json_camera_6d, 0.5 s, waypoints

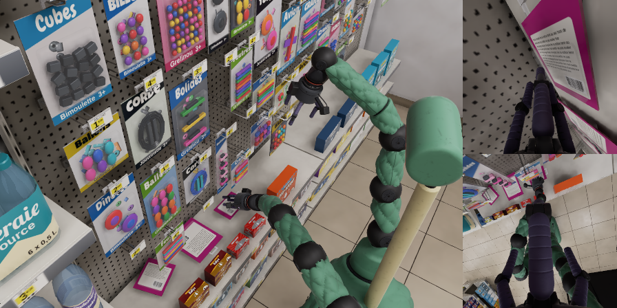R 225 -137 1401, -23 63 74, 43 -62 66, 102. L -23 228 1947, -69 4 72, 43 83 36, 28. Camera 1557, 0 -73 -69
{"right": {"position": [0.225, -0.137, 1.401], "rotation": [-0.873, -0.473, 0.123, 0.428, -0.620, 0.657], "gripper": 0.102}, "left": {"position": [-0.023, 0.228, 1.947], "rotation": [0.582, -0.556, 0.594, 0.426, 0.830, 0.360], "gripper": 0.028}}

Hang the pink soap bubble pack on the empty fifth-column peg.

{"right": {"position": [0.225, -0.137, 1.402], "rotation": [-0.873, -0.472, 0.123, 0.428, -0.620, 0.657], "gripper": 0.102}, "left": {"position": [-0.068, 0.220, 1.958], "rotation": [0.582, -0.555, 0.594, 0.427, 0.831, 0.357], "gripper": 0.028}}
